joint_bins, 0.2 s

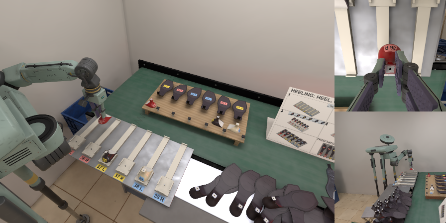R joints -95 104 61 139 -121 -98 -67, 480 99 166, 0 0 -100, -31 95 0, 15. Torso joints 599. Base. Camera 242 -524 783, 54 46 -70, 68 -74 3

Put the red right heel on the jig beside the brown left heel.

127 128 126 129 127 128 127 15 128 116 122 128
